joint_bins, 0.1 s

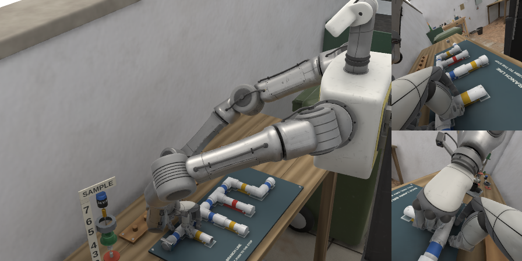R joints 72 -1 -128 34 4 42 101, 563 186 31, -34 5 -94, 14 99 0, 16, tips 15 28 135, 16 74 136, 7 47 80, -11 44 71. L joints 67 50 -120 81 -20 36 74, 488 192 32, -21 2 -98, 10 99 0, 12, tips 15 -29 134, 17 -66 135, 7 -48 68, -11 -46 60. Torso joints 923. Base. Camera -135 1336 1245, 40 -75 -52, -89 -45 -4

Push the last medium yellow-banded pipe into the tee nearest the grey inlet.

128 128 128 128 128 128 128 40 128 128 128 128 128 128 128 128 128 128 128 128 128 128 128 128 128 128 128 0 129 128 128 127 127 129 128 128 128 128 128 128 128 128 128 128
